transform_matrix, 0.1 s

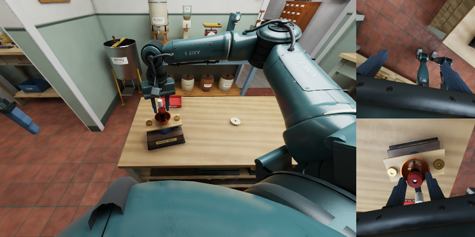R 473 -111 208, 0 0 -100, 10 100 0, 39. L 421 292 300, 0 0 -100, 0 -100 0, 110. Base. Head -23 46. Camera 104 -31 531, 64 -27 -72, -39 -92 0
right matrix: -0.995 0.099 0.000 0.473 0.099 0.995 0.001 -0.111 0.000 0.001 -1.000 0.208; gripper: 0.039
left matrix: 1.000 0.001 0.000 0.421 0.001 -1.000 0.000 0.292 0.000 0.000 -1.000 0.300; gripper: 0.110
base: 0.000 0.000 0.000
head: -0.398 0.799

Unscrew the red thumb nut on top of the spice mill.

right matrix: -0.828 0.560 0.000 0.474 0.560 0.828 0.001 -0.112 0.001 0.000 -1.000 0.208
head: -0.397 0.798
